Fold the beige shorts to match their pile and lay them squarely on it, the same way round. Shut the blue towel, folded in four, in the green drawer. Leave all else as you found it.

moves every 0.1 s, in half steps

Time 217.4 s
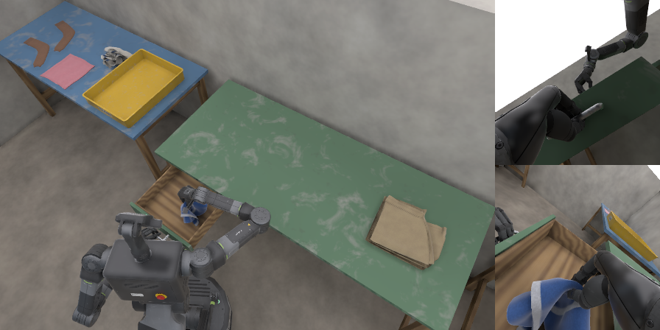C556 R396910466486599506420485558006t515528625i521549625m504549626r488545620l472549609e494869418 L357933430570534563475594477000t515461623i522452625m504456621r488453621l473454608e295915328

R471520519493500490500
R473522519493500490500t506548476
R473522519493500490500
R473522521495500490500
R473520521495500490500e460496534
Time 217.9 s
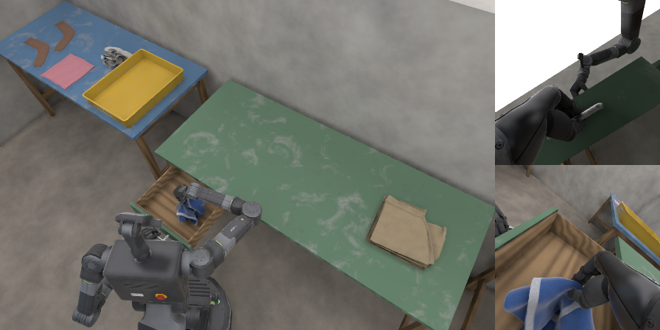C556 R390915470494600500419495558005t515528625i521549625m504549626r488544620l472549609e484870427 L357933430570534563475594477000t515461623i522452625m504456621r488453621l473454608e295915328

R473520521493500490500e458494532
R471520519491500489500
R471520519491500487500
R471522519491500487500i497476487
R473522521491500485500
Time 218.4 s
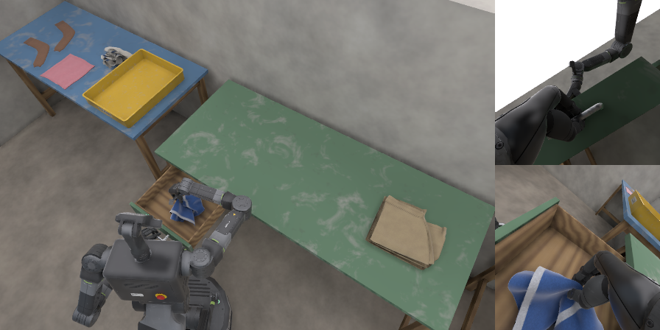C556 R383921475504600492419508558005t515528626i521549625m504548625r488544620l472549609e472870435 L357933430570534563475594477000t515461623i522452625m504456621r488453621l473454608e295916328

R473522519493500488500
R473520519493500488500
R471522519491502487500
R471522521491502485500
R473522519491500485500
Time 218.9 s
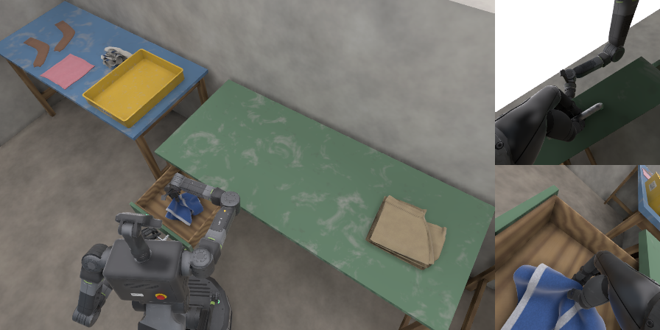C556 R377926479514598485421520558005t515528626i521549625m504548625r488544620l472549609e459870440 L357933430570534563475594477000t515461623i522452625m504456621r488453621l473454608e295915328

R473520519491500487500
R475518517493500488500
R479516515493500490500
R483512511494500492500
R487510509496500494500
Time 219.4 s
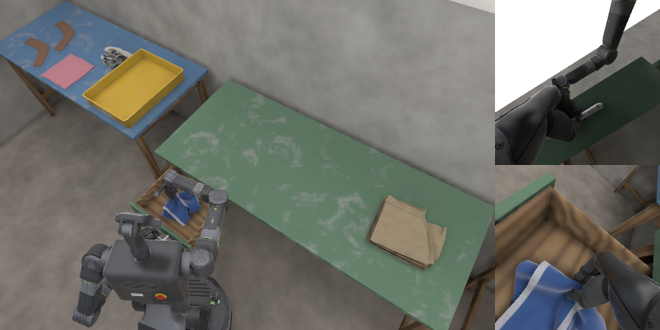C556 R371931483524595478423532555005t515528626i521549625m504548625r488544620l472549609e445870443 L357933430570534563475594477000t515461623i522452625m504456621r488453621l473454608e295915328

hold
hold
R500500498
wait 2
Lt504468484l502503498
hold
R498502502498500496500
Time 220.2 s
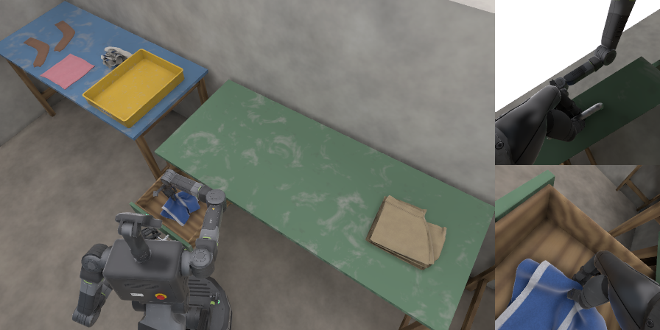C556 R370932484525594478424534555005t515528626i521549625m504548625r488544620l472549609e443870443 L357933430570534563475594477000t515461623i522452625m504456621r488453621l473454608e295916328

R494506506496500494500
R490510507492500492500
R487512509491500489500
R485514509491500487500
R484514509493500488500
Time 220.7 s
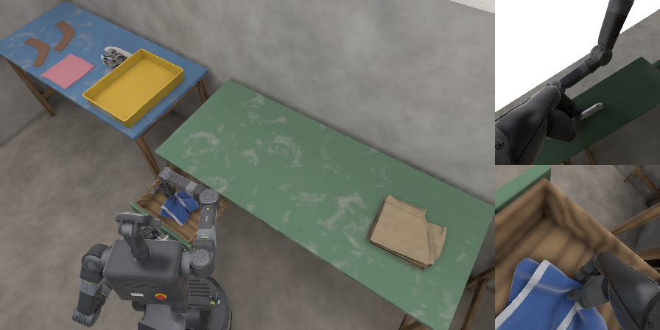C556 R368934486531591473426541553005t515528626i521549625m504548625r488544620l472549609e434870444 L357933430570534563475594477000t516461623i522452625m504456621r488453621l473454607e295916328

R485514509493500488500
R488512507493500490500
R492508506494500492500
R494504504496500494500
hold
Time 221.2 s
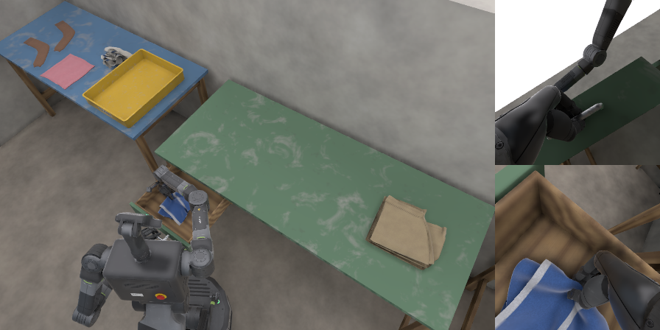C556 R365937488539586467430551550005t515528626i521548625m504548625r488544620l472549609e422871442 L357933430570534563475594477000t516461623i522452625m504456621r488453621l473454607e295916328

hold
R500500498
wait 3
Rt505548477i497477488m501488494
Rt503537485i498488494m500497497r499507501l498506501
Rt501512496i500511501m499515501r499518503l498515501
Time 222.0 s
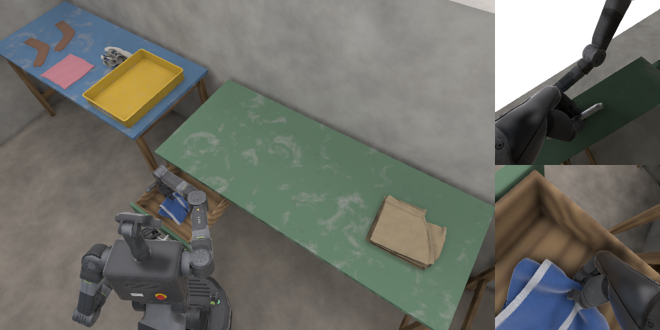C556 R365937487540586467430551550005t515527626i520549625m504548625r488545620l472550610e421871442 L357933430570534563475594477000t516461623i522452625m504456621r488453621l473454607e295916328

Rt500493499i501525501m500526500r498529503l500525500
Rt501488499i503524499m501524500r500522501l501519499
Rt500485500i503520498m501518499r501511499l501511499
Rt500491500i501509499m500507500r501506499l501507499
Rt500498500i501506501m500505501
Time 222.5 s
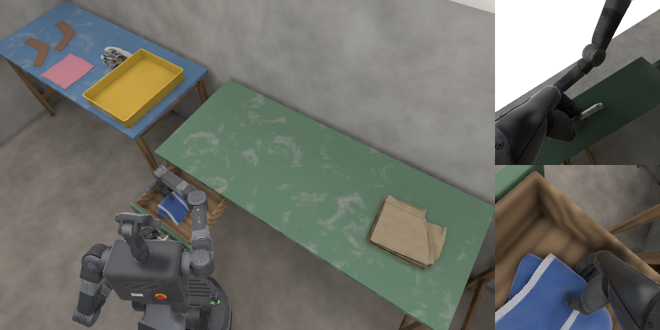C556 R365937487540586467430551550042t515517624i521575624m504574624r488572622l471574610e421870442 L357933430570534563475594477000t515461623i522452625m504456621r488453621l473454607e295915328

Rt500501500l501503500
Rt500502500m500504501
hold
hold
Ri500505501m500504501
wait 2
Rm500504502
R502504500500500500500i500506501
R500502502502500504500
R500498502506500508500m499504501
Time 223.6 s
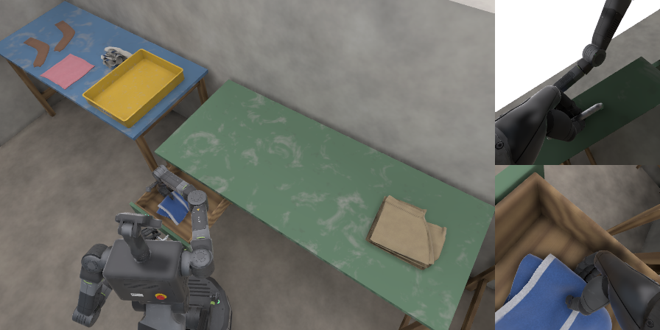C556 R365937488539586468430550551041t515518624i521575626m504575626r488575622l472577609e422870442 L357933430570534563475594477000t516461623i522452625m504456621r488453621l473454607e295916328

R498496502509500515500
R498492502513500519500
R498486502515500521500m500499500e558498505
R498482502517500521500i500498499m501497499
R498476502517500523500i500496499
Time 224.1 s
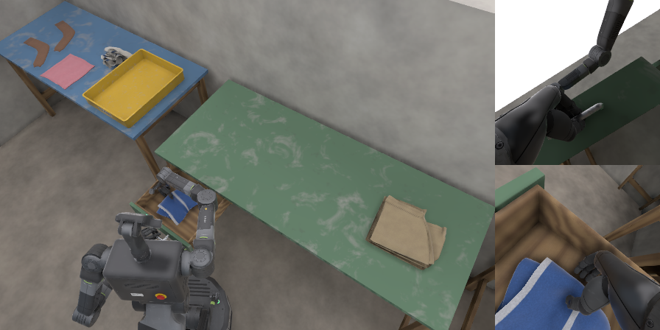C556 R364935489525594478424533555045t515518624i521579626m504577626r488575622l472577609e434871444 L357933430570534563475594477000t516461623i522452625m504456621r488453621l473454607e295916328

R498472502515500523500i500496499
R500464500515502523500m500499500
R500460498515500521500
R504456496513500519500
R506452496511500515500
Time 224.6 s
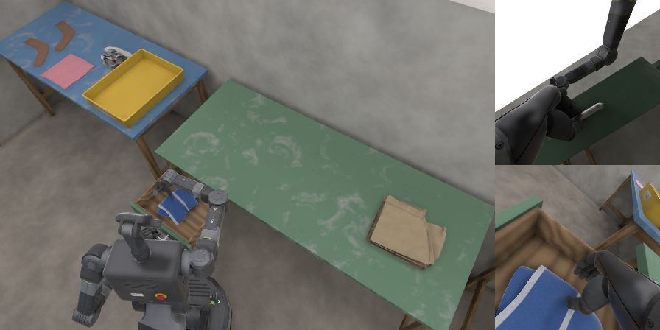C556 R363926489508599491419512558042t515518624i521576625m504575625r488575622l472577609e447871443 L357933430570534563475594477000t516461623i522452625m504456621r488453621l473454607e295916328

R508448494507500510500
R508446492506500508500
R511444491506500508500e534476498
R515444489506500508500e536474498
R517444489504500506500
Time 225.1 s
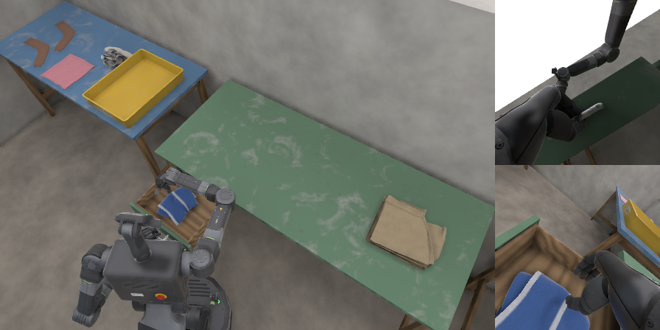C556 R365913488499600497419501559042t515518624i521576625m504575625r488575622l472577609e455866442 L357933430570534563475594477000t515461623i522452625m504456621r488453621l473454607e295916328

R517446487
R519448487
R519452485
R519456487
R515460489
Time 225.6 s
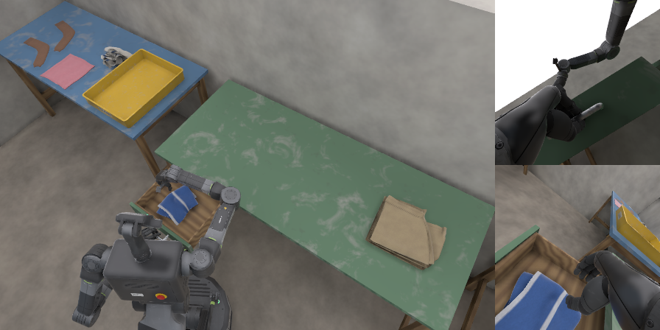C556 R369902485498600497419500559042t515518624i521576625m504575625r488575622l472577609e461861441 L357933430570534563475594477000t515461623i522452625m504456621r488453621l473454607e294916328

R513466491
R511474491
R506484494
hold
hold
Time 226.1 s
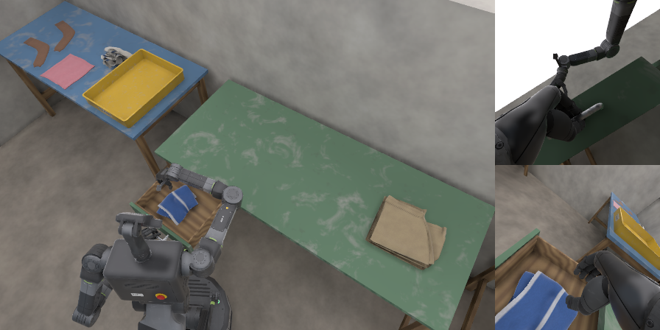C556 R371896483498600497419500559042t515518624i521576625m504575625r488575622l472577609e463858441 L357933430570534563475594477000t515461623i522452625m504456621r488453621l473454607e294916328

hold
Rt500499500i500503500m500501500
Rt500486501i500517499m500510500r500504500l500501500
Rt497468497i500535493m500528496r500515500l499510498
Rt498455488i500544486m500544488r499536494l498528492
Rt499462485i500537483m500542485r500545486l497535485
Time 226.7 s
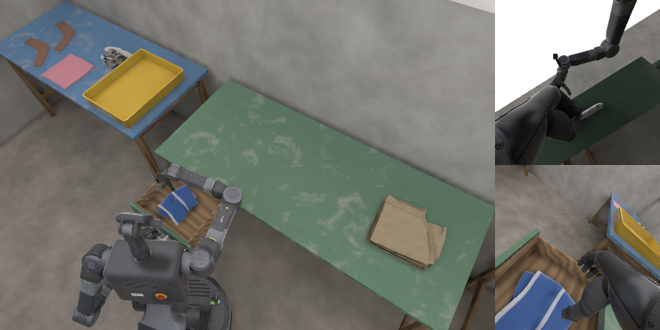C556 R371896483498600497419500559096t513489623i521608619m504602622r488591621l471589608e463858441 L357933430570534563475594477000t515461623i522452625m504456621r488453621l473454607e294916328

Rt500475484m500526488r500535487l498532480
Rt502489490i500509494m500513492l500519484
Rt502495494r500510493
Rm500503498l500506493
R500502498500504500500
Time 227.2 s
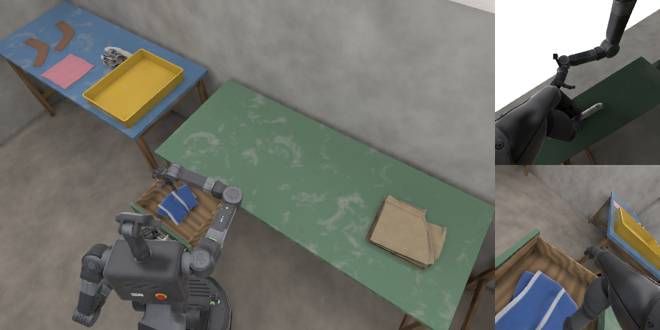C556 R371896483498600497419500559096t515464606i521630607m504630608r487630605l470622586e463858441 L357933430570534563475594477000t515461623i522452625m504456621r488453621l473454607e294916328

R500506498500510502500
R502510498500520502500
R502512496500528500500
R502514496500534500500e500496500
R500516494500536500500e498496500
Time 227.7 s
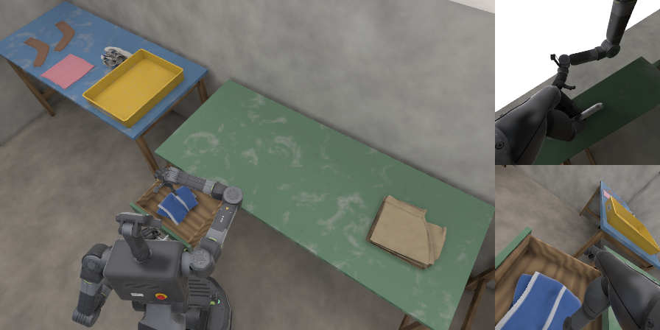C556 R371898483497600497429500570096t515464606i521630607m504630608r487631604l469625583e464859440 L357933430570534563475594477000t515461623i522452625m504456621r488453621l473454607e294916328

R502518496500538502500
R502518494500538502500
R502520494500538500500 Li496523487l501502499
R502518494500538500500
R500518494500538500500
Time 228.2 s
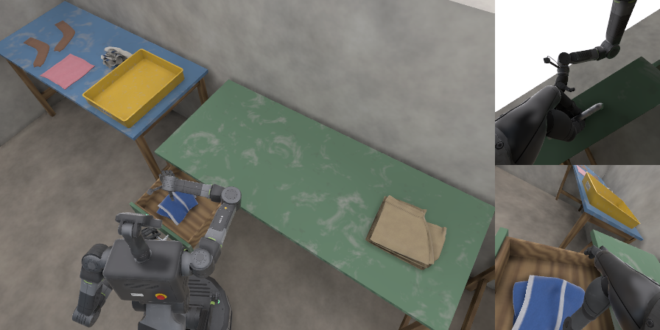C556 R372903482495600499458499591096t515464606i521630607m504630608r487631604l469625583e462860441 L357933430570534563475594477000t515461623i521452625m504456621r488453621l473454607e295916328

R502518496500538500500
R502518496500538500500 Lm501502499
R500520494500538500500e476506507
R500520494500538502500
R502518494500538502500
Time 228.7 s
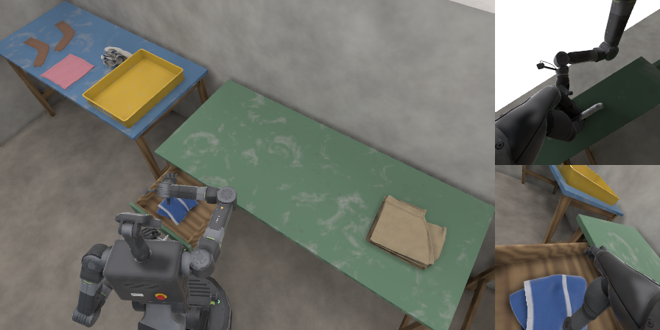C556 R372908481494600501489499599096t515464606i521630607m504630608r487631604l469625583e456863442 L357933430570534563475594477000t515461623i521452625m505456621r488453621l473454607e295916328

R502518494498538500500 Lt504468484
R502518494498538500500
R500520496500538500500
R502520496500538500500
R502522494500538500500e466514504
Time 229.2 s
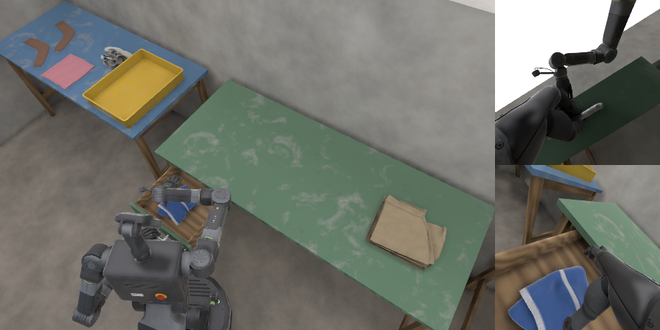C556 R373913480493600502522500598096t515464606i521630607m504630608r487631604l469625583e449867443 L357933430570534563475594477000t516461623i521452625m505456621r488453621l473454607e295916328

R502524494500538500500e466514502
R502530494500538500500e466520500
R502532494500538500500e464524498
R502536494500538500500
R502538496500538500500e464522496
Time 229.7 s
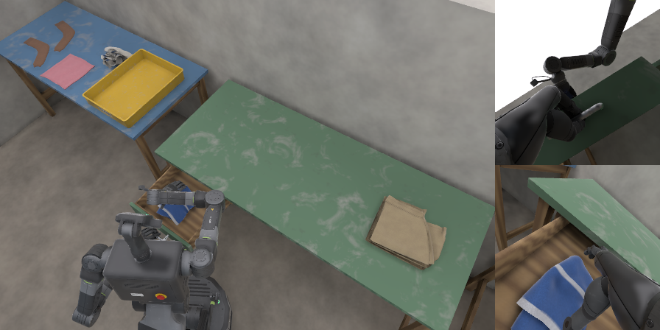C556 R373920479494600504552500585096t515464606i521630607m504630608r487631604l469625583e441872443 L357933430570534563475594477000t516461623i521452625m505456621r488453621l473454607e295916328

R500542496500532500500e470510498
R500542496500522500500e478504499
R502540498e488510497
R500538498e494516496
R500528498
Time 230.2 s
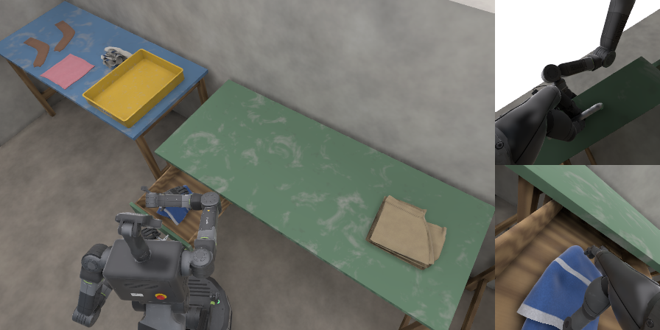C556 R373930478495600505565500576096t515464606i521630607m504630608r487631604l469625583e436876442 L357933430570534563475594477000t516461623i521452625m505456621r488453621l473454607e295916328

R500514500500500500500
hold
hold
hold
R500504498
R500510498500500498500
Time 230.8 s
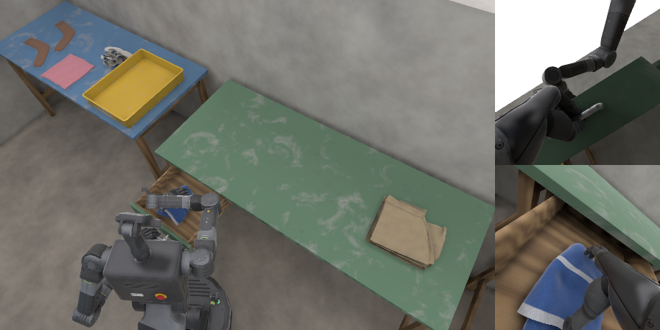C556 R373933478495600505565500576096t515464606i521630607m504630608r487631604l469625583e436877442 L357933430570534563475594477000t516461623i521452625m505456621r488453621l473454607e295916328

R500516500 Li497522488
R502518500502500496500
R502522500
R500524500504500496500 Li497523488
R500524500
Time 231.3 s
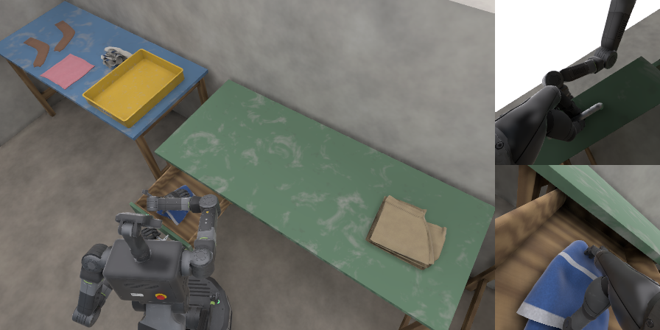C556 R373937478497600506565497576096t515464606i521630607m504630608r487631604l469625583e435879441 L357933430570534563475594477000t516461623i521452625m505456621r488453621l473454608e295916328

R500524500502500496500 Ll500502499
R500522500 Li497524487
R500518500502500498500
R502514500502500498500
R502512500
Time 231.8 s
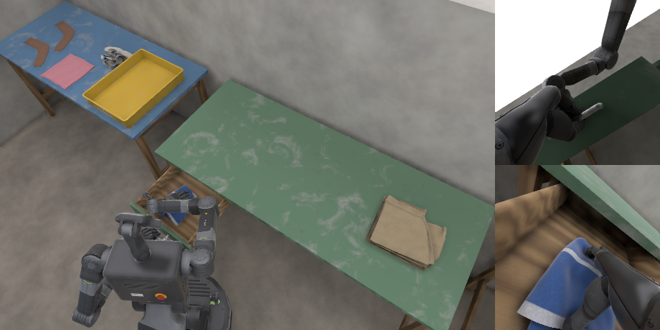C556 R373942478500600508565494575096t515464606i521630607m504631608r487631604l469625583e433881440 L357933430570534563475594477000t516461623i521452625m505456621r488453621l473454607e295916328

Rt500500501
R500508500
Rt500501501r500499501
hold
Rt500501501m501499501
hold
R498506502m501498501
R496506508e492510496
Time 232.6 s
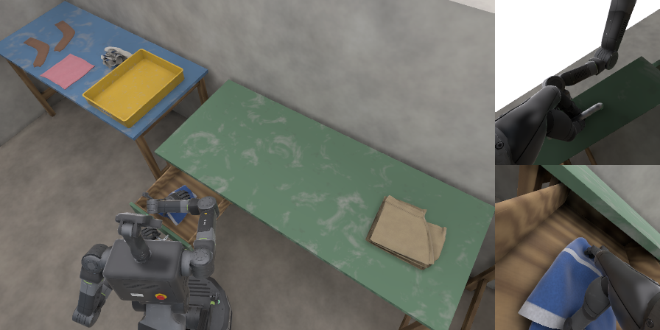C556 R373942479500600509565493575096t514463606i521630607m504631607r487631604l469625583e432882440 L357933430570534563475594477000t516461623i521452625m505456621r488453621l473454607e295916328

R491506512500500500500t501501501i500499500r501499501e488516493
R489508511m501498502e486514495
R487506513e484508497
R489506513t503501501
R489506513
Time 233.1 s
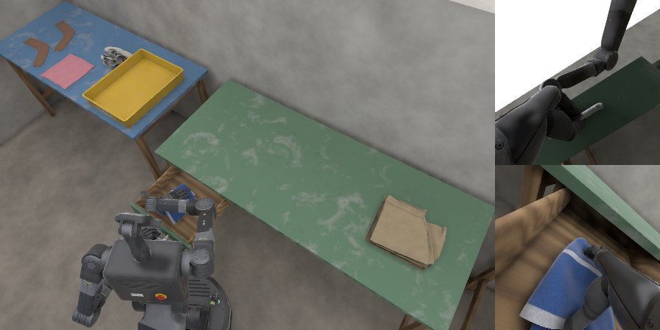C556 R371942482501600509565493575096t514463606i521630607m504631608r488631605l469625583e429883439 L357933430570534563475594477000t516461623i521452625m505456621r488453621l473454607e295916328

R491506510502500498500
R492506508
hold
Rt503501502
hold
Ri500500501
R500508502500500500500m502498502r500499500
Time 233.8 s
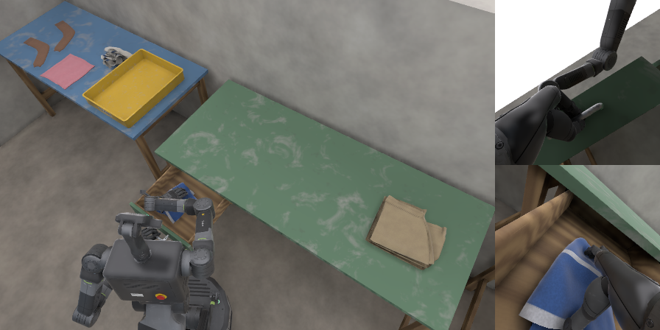C556 R369942483501600509565492575096t514463606i521630607m504631608r488631605l469625583e427883439 L357933430570534563475594477000t516461623i521452625m505456621r488453621l473454607e295916328

Rt504501501
hold
Rm501498501
hold
R500508498r499500500
R504508494t502502501
R509508490t501502501
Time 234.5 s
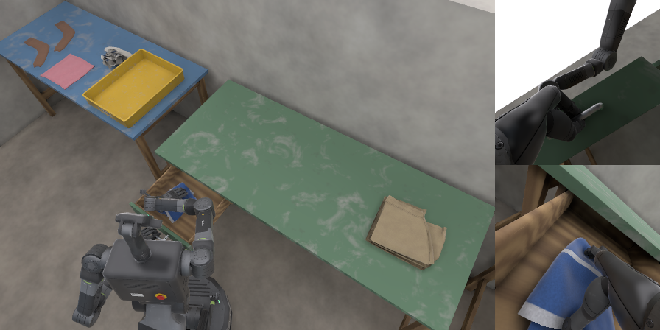C556 R370942483501600509565492575096t517463606i521630607m504630608r487630604l469625583e428883439 L357933430570534563475594477000t516461623i521452625m505456621r488453621l473454607e295916328

R513508485r500501500
R517508479
R521506475t497502502i500500499m499498501
R523506475
R521508477t496502502
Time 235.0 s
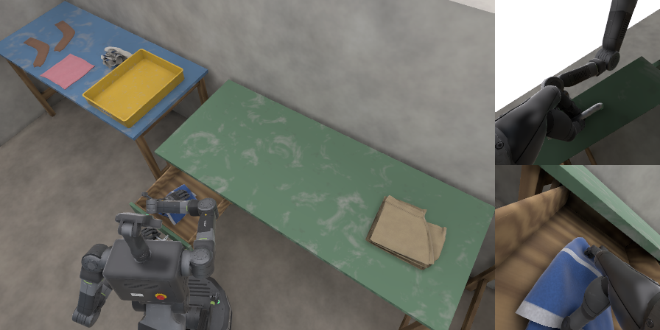C556 R373942479501600510565492575096t518463606i521630607m506630608r488631604l469625583e432884439 L357933430570534563475594477000t516461623i521452625m505456621r488453621l473454607e295916327

R519508479t496502501m498499500 Lt503468485
R515508483
R511504487t496502502i500499501r500499500
R508492492m498498501
R506478494e508484506
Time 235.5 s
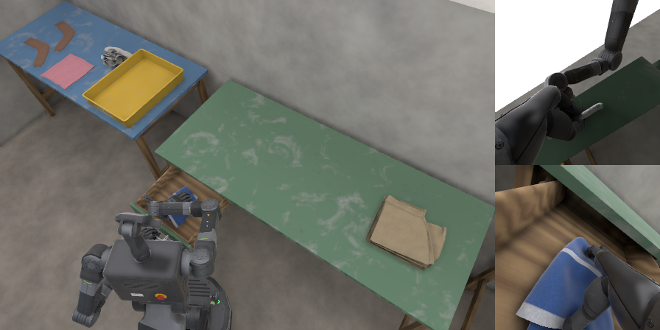C556 R375942476501600509565492575096t516463606i521630606m505631607r487631604l469625583e435885439 L357933430570534563475594477000t515461624i521452625m505456621r488453621l473454607e295916327

R510462497498500500500
R516448493498500502500t499501500m498499501
R525440489496500504500t501499499m500501500e534466510
R529440485494500506500t502499499i500501500e539448514
R529444487494500506500e537438516 Lt503468484l499502500
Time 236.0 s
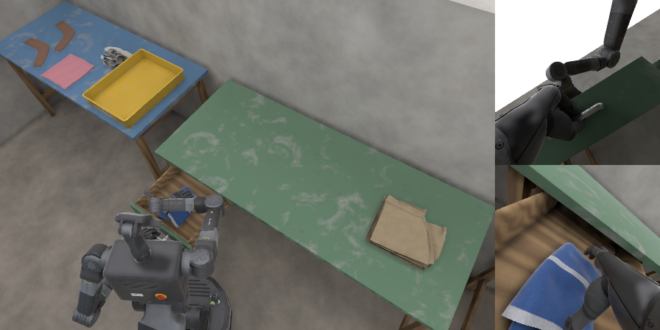C556 R380930473499600507565496575096t514465607i521629607m503630608r488630604l469625583e442877441 L357933430570534563475594477000t515461624i521452625m505456621r488453621l473454607e295915327

R527452487494500504500t501499499m501501500e533442514
R520462491e524454509
R514472493496500502500e518466505
R508486496e510480503
hold
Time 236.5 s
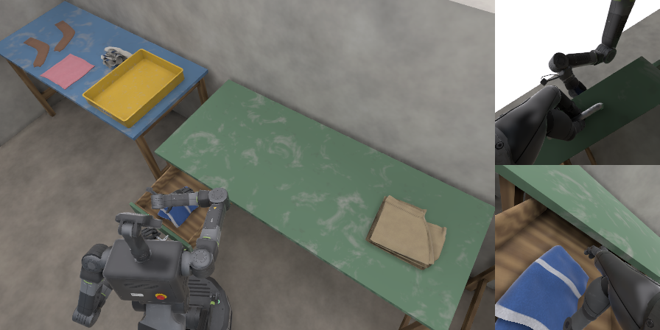C556 R384921471496600504565500576096t515464606i521630607m504631608r488630604l469625583e447867444 L357933430570534563475594477000t515461624i521452625m505456621r488453621l473453608e295916327

hold
hold
R498498502500494500500t500503503i500496504m500496503r500498503l501498503
R496496504500486500500t500508507i500490508m500491507r500492507l502494508
R494494506498476500500t500512510i500486511m500487510r500489510l502491510
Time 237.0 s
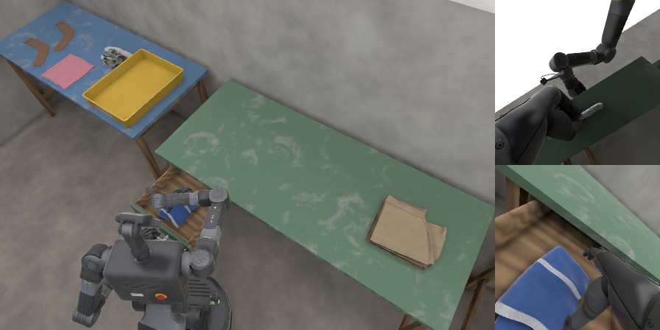C556 R384921472496600503561500579096t515468611i521624613m504625613r488626609l471621588e448866444 L357933430570534563475594477000t515461624i521452625m505456621r488453621l473453608e295916327

R492494508498470500500t500510508i500485510m500488509r500487509l502490510
R489494509498468502500t500508505i500486509m500488508r500488508l501490509
R489494509498466502500t500505503i500486507m500488507r500487508l501489509
R489494509498464502500t500504502i500487505m500488505r500489506l500489507
R489494509498464502500t500504502i500487503m500488503r500488503l500491506e520482497
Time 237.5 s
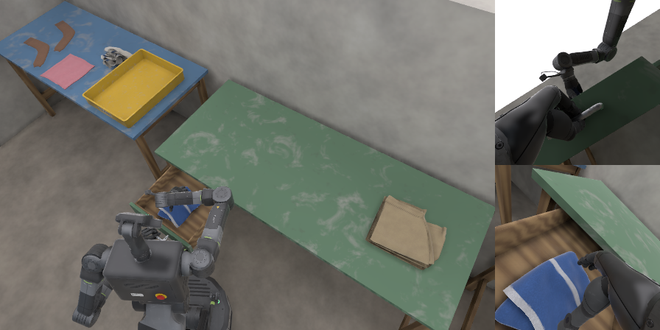C556 R381920474495600499536502593096t515480619i521602625m504606625r488607621l472604602e452864443 L357933430570534563475594477000t515461624i521452625m505456621r488453621l473453608e295916327

R489494509498464502500t500505503m500489501r500488501l500492505
R489492509498466502500t500508504i500490500m500488500r500488500
R489494509498466502500t500509504i500489500m500488500r500488500l500495503
R487494509498464502500t500512503i500490500m500488500r500489500l500493503
R489494509498464500500t500510502i500489500m500488500r500488500l501491503
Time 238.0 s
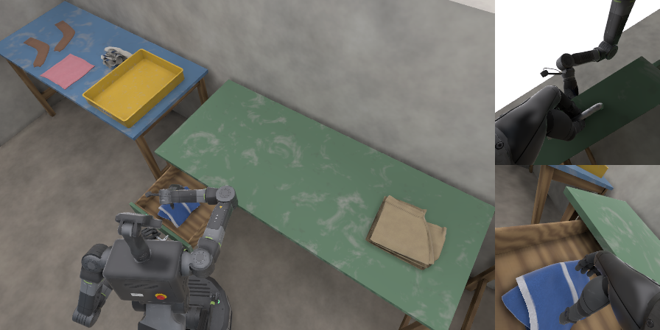C556 R378918476495600496506505600078t515493624i521586626m504587625r488588622l472593608e457861442 L357933430570534563475594477000t515461624i521452625m505456621r488453621l473453608e295915327

R489494509496466500500t500509501i500496500m500490500r500490500l500488502
R487496509496466502500t500510500i500496500m500495500r500495500l500495501
R487500511496466502500t500511500i500497500m500497500r500497500e510492499
R487504511496464500500t500511500l500498499
R485506513496464498500t500511500
